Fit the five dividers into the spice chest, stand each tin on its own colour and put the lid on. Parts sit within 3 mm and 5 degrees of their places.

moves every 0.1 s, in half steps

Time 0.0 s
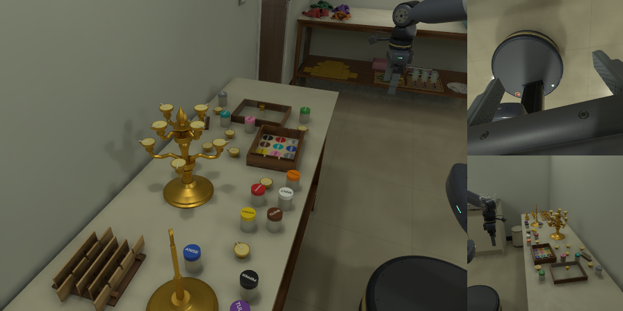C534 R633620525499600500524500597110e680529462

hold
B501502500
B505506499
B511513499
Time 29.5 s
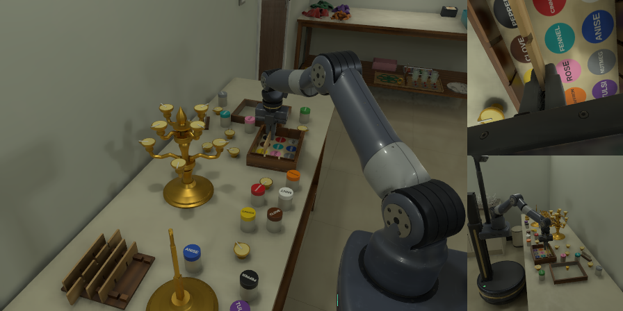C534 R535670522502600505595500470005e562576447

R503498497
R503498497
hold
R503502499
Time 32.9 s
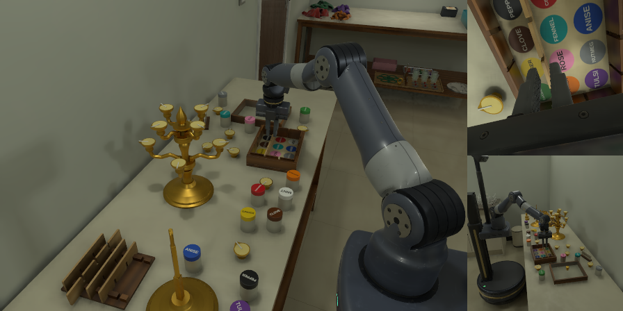C534 R536662517502600505595500470015e563568443

R501470386499500502503
R498488376499500502500
R494498375499500502500
R489500371499500504500
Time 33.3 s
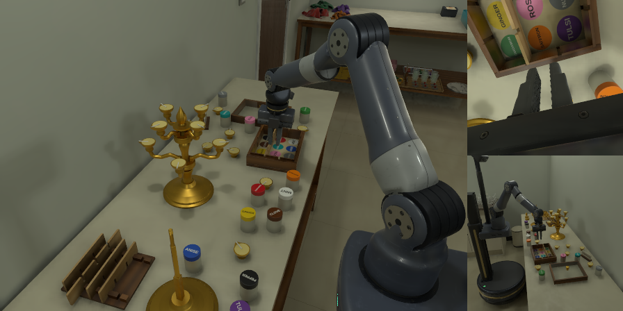C534 R535658495500600505595501470015e565550427

R485500371
R479500375497500501500
R474500377497500501500
R468498377497498503500
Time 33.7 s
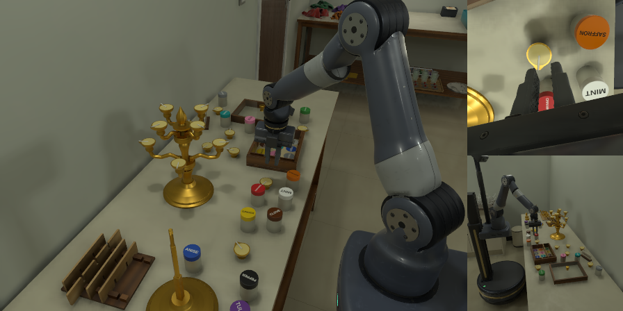C534 R531658468499600505595503470018e565540412

R460498380
R452500384497500503500
R443500389
R434500390499500504500
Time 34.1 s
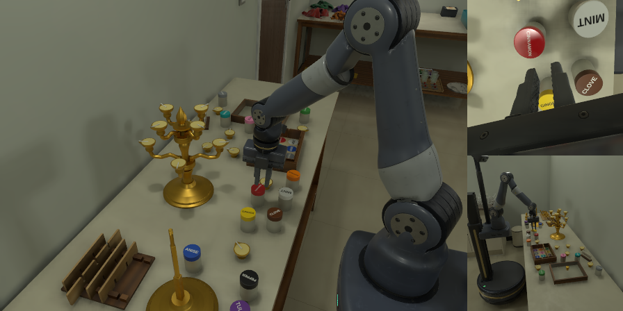C534 R520658439497600503595504470018e562535399

R427500397499500504500
R420498403
R413498411497500503500
R404500416
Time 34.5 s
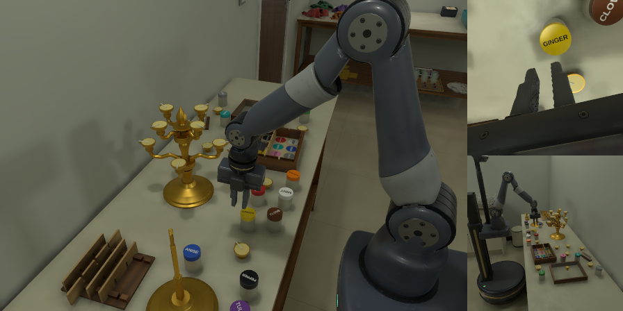C534 R505658419495600503595505470018e555536390

R399500425499500504500
R392498431499500504500
R389498438499500504500
R386500446497500503500
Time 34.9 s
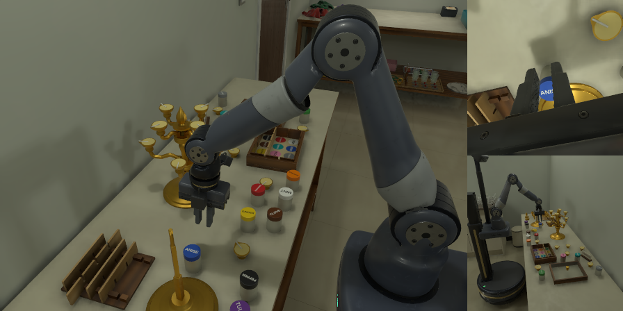C534 R480658402493600502595507470018e543541385

R382500450497500503500
R379498458499500504500
R380498465499500504500
R378498470498500506500
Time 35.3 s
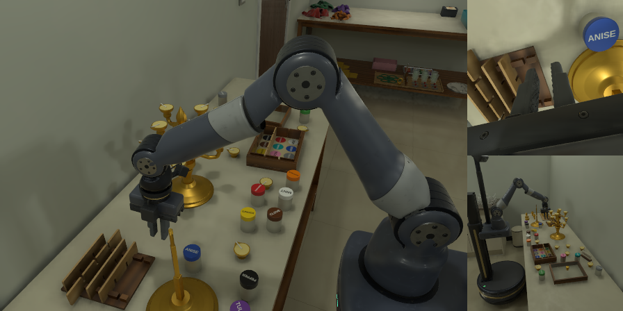C534 R454658392492600501595508470018e528552381

R378498477
R376500480
R389510486
R406526488499500504500
